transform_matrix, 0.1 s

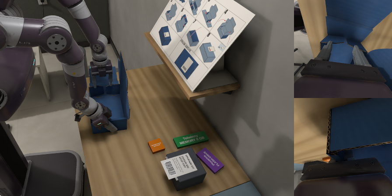R 453 -116 25, 51 3 -86, -6 100 0, 13. L 417 113 86, -1 0 -100, 99 12 -1, 65. Base. Camera 461 -783 846, 14 71 -69, 99 -15 5
right matrix: -0.861 -0.056 0.506 0.453 -0.046 0.998 0.032 -0.116 -0.507 0.004 -0.862 0.025; gripper: 0.013
left matrix: -0.118 0.993 -0.008 0.417 0.993 0.118 0.003 0.113 0.004 -0.008 -1.000 0.086; gripper: 0.065
base: 0.000 0.000 0.000

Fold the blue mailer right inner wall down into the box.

right matrix: -0.860 -0.054 0.507 0.453 -0.045 0.999 0.031 -0.117 -0.508 0.004 -0.861 0.019; gripper: 0.004
left matrix: -0.280 0.960 -0.005 0.416 0.960 0.280 0.009 0.118 0.010 -0.002 -1.000 0.106
